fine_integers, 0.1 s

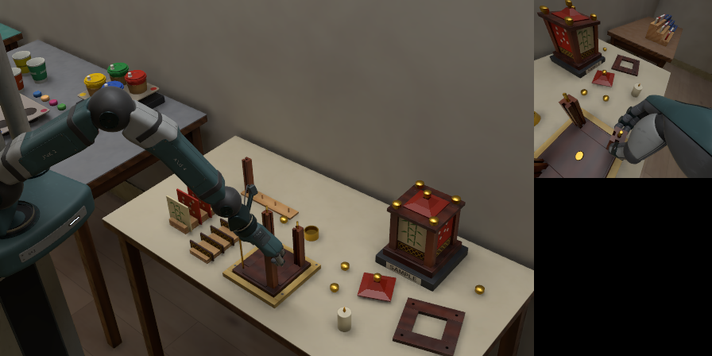R 522 403 149, -27 39 -88, 95 -6 -32, 21, tips 15 29 125, 23 63 125, 7 65 125. Base. Camera 1317 -664 1361, -48 65 -59, 83 55 -7
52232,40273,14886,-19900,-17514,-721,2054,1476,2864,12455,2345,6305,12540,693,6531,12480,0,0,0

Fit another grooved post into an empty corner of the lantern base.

52168,40285,14635,-19910,-17528,-711,2128,1477,2739,12455,2344,6394,12537,693,6622,12477,1,0,0
